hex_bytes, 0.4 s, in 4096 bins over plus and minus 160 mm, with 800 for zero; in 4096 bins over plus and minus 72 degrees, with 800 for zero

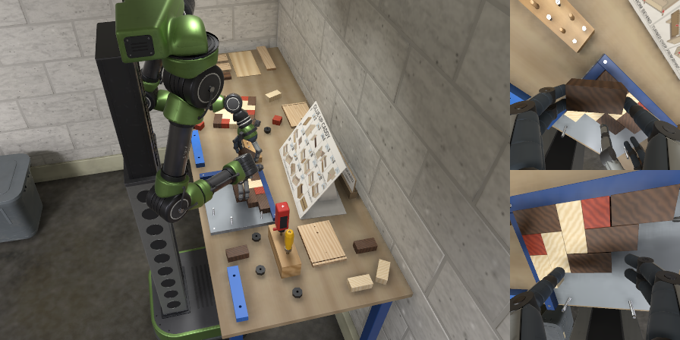R -55 1260 1212, -3 99 15, 22 15 -96, 87, tips 0 -53 145, 12 50 147, -12 51 147. L -29 1212 1356, 0 100 -1, 76 -1 -65, 75, tips 0 47 145, 12 -46 147, -12 -45 147. Base. Camera 1345, 0 69 72, 100 0 0

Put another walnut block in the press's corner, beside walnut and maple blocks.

BFEAD664A78E82E85D4BD8008008008008008008008008006C08288B78078028B185F800800800800800800800800800800800800
